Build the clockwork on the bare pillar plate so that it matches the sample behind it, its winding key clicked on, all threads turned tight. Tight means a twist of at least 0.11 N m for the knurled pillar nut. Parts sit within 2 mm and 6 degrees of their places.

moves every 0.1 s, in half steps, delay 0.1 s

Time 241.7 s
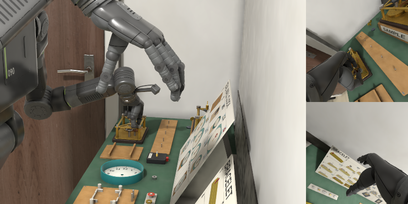C517 R496547428500600500599500488096t515488623i521606624m504606625r487607622l472604602e420547399 L486641646500600500479500402008t517469607i518437608m507456574r490460566l478461560e404615628

L508500477t501500500
L525498486
L529498488
L527498482e528500498
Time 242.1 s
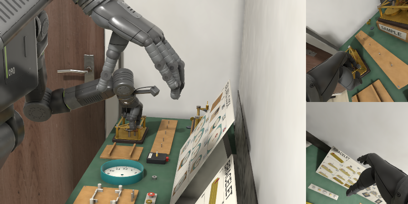C517 R496547428500600500599500488096t515488623i521606624m504606625r487607622l472604602e419547399 L488642643500600500479500402008t517469606i517434609m507456574r490460566l478461560e408616627

L521500490
L517502507i501506498
L512502525i501507497
L506498531i500502499
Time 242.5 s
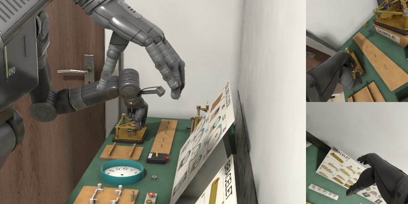C517 R496547428500600500599500487096t515488623i521606624m504606625r487607622l472604602e419547399 L492642642500600500479500402007t518469606i518437608m507456574r490460566l478461560e411615628

L492498523
L477500512i500499501
L471500512
L473500518
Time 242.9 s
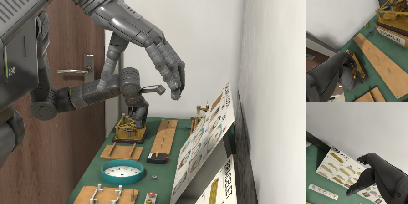C517 R496547428500600500599500487096t515488623i521606624m504606625r487607622l472604602e419547399 L491642646500600500478500402007t520470607i518438607m507456574r490460566l478461560e409615629

L477502514t495498499
L482502499t495497499
L487504483t495497498
L496502474t499499499
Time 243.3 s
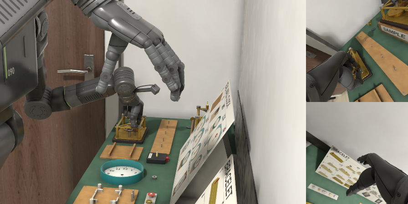C517 R496547428500600500599500488096t515488623i521606624m504606625r487607622l472604602e419547399 L486642646500600500479500402007t517469607i518437608m507456574r490460566l478461560e404615628

L508500477t501500500
L523498486e526502502
L529498488
L527498482i500502499
